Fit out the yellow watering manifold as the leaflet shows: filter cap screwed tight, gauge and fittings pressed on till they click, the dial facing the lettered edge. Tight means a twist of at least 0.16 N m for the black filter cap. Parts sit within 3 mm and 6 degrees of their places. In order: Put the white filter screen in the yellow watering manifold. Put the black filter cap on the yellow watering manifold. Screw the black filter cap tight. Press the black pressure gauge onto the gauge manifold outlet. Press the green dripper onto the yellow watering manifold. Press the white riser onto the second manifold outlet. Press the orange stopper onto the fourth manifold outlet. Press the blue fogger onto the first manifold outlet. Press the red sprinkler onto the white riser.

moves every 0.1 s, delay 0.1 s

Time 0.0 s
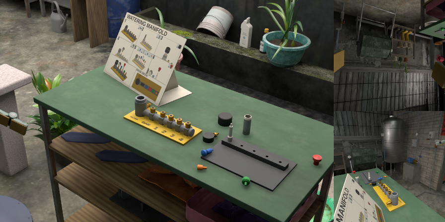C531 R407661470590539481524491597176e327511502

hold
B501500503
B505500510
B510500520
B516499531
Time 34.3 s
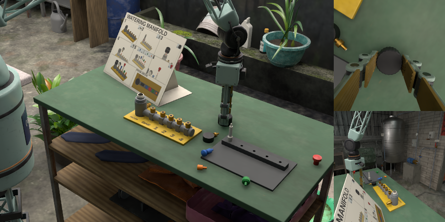C531 R558735635500600500526500597052e495552617

R471467505500493500500
R459467506499492501500
R454472506499492502500
R452478507499493503500
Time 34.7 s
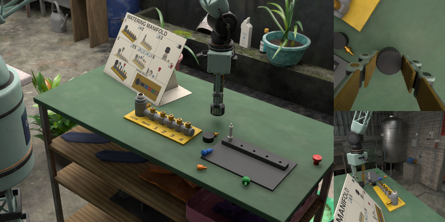C531 R550724636502600501519499598052e487538618

R450480508500493503500
R449482508500494503500
R449484507500494502500
R449485508499493502500
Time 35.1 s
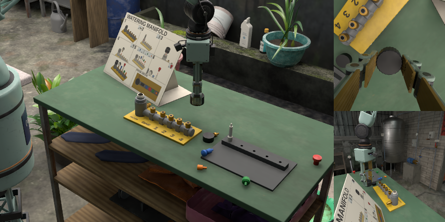C531 R530715639502600500509499600052e476524621

R448486508499493503500
R448488508499494503500
R447490507500494503500
R446492508500493502500
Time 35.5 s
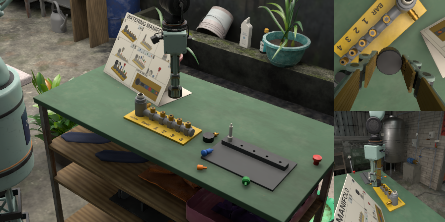C531 R506708643502600500498500600052e465514625

R447494508500492502500
R449499508500491503500
R455503507500491503500
R469508504500494502500
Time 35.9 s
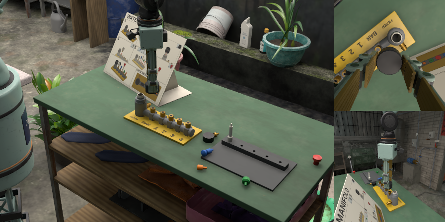C531 R484705646502600500487500599052e455507631

R483510502500497502500
R494508500
hold
R500500501
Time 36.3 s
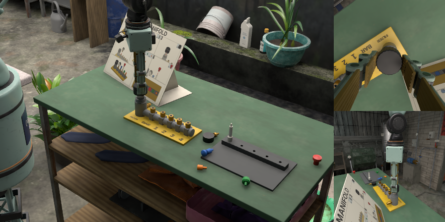C531 R475709647500600500481500598052e454509635

hold
hold
hold
R502503501498499503500
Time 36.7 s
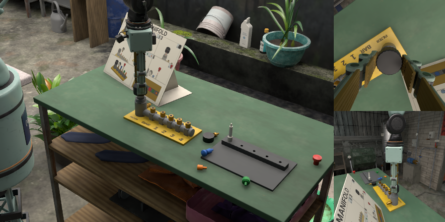C531 R475709648500600500481500598052e454509635

R503507501496499506500
R504510502494500509500
R504510502495500508500
R503509502497500505500
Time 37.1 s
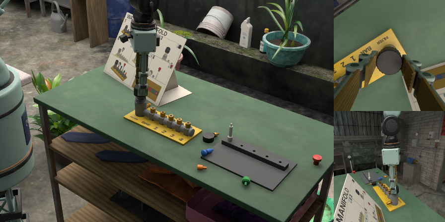C531 R476711648494600497480502598052e457512637

R501507500
R500505500
R499502499
R498501499
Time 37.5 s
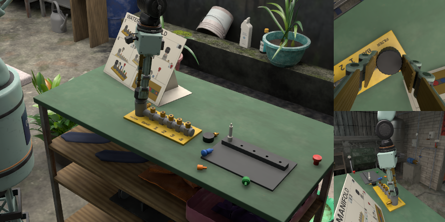C531 R477714648487599493480505598052e460517639

R498500499500500499500
R497501499502500496500
R497502498504500493500
R497502498505500491500
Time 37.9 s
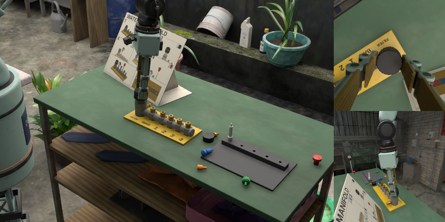C531 R476715648490599494481504598052e460516639

R497501498504500493500
R498502500502500496500
R500502500
hold
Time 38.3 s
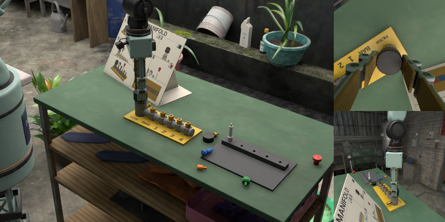C531 R475715648501600500481500598053e459514638

hold
R500502500500517500500
R500502500500534500500
R500502500500542500500
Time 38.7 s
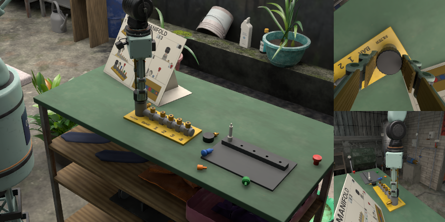C531 R475715648500600500489500599052e459514638

R500502500500543500500
R500502500500544500500
R500502500500543500500
R500502500500543500500
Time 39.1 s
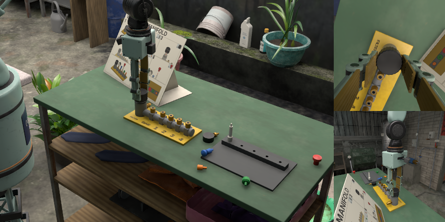C531 R475715648500600500548500588052e459514638

R500502500500543500500
R500502500500543500500
R500502500500543500500
R500502500500543500500
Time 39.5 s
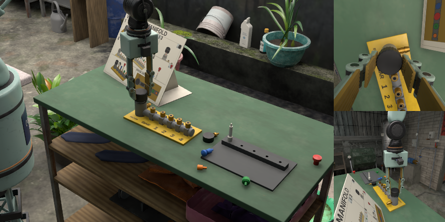C531 R475716648500600500590500544052e459515638

R500502500500543500500
R500502500499543500500
R500502500499543500500
R500502500500544500500
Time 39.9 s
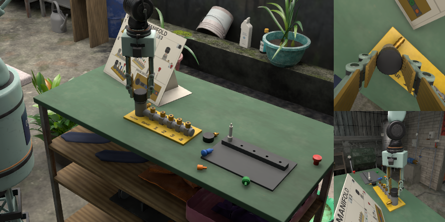C531 R475716648500600500599500485052e459515638

R500502500500544500500
R500502499500543500500
R500502499500543500500
R500502499500544500500
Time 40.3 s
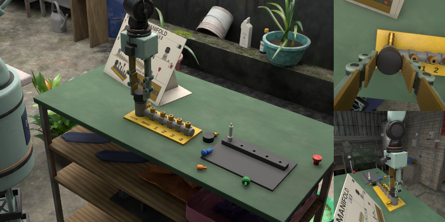C531 R475716648500600500571500430052e459515638

R500502500499543500500
R500502500499543500500
R500502500500544500500
R500502499500546500500
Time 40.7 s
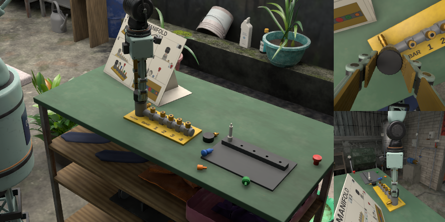C531 R475716648500600500520500402052e459515638

R500502499500545500500
R500502500500543500500
R500502500500543500500
R500502500500543500500
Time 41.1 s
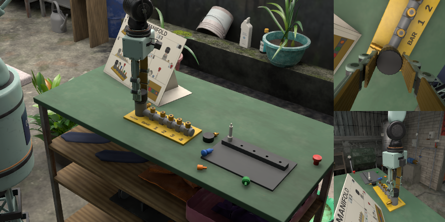C531 R475716648500600500464500407052e459515638

R500502500500543500500
R500502500500543500500
R500502500500543500500
R500502500500543500500
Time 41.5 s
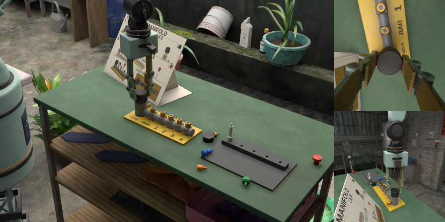C531 R475716648500600500413500451052e459515638

R500502500499543500500
R500502500499543500500
R500502500500544500500
R500502500500544500500
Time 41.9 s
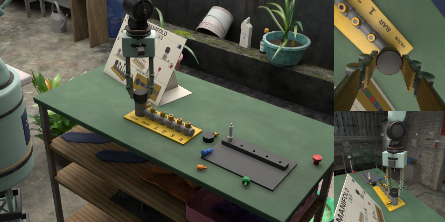C531 R475716648500600500400500508052e459515638

R500502500500543500500
R500502500500539500500
R500502500500525500500
hold
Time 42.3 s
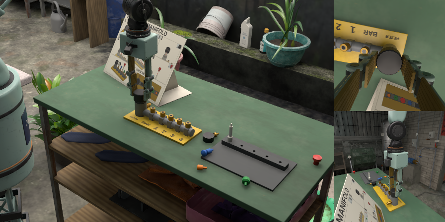C531 R475716648501600500423500564052e459515638

hold
hold
R500502500499500501513
hold
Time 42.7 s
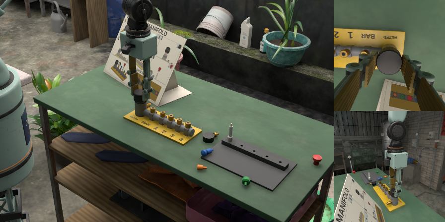C531 R475716648501600500428500570052e459515638

hold
hold
hold
hold
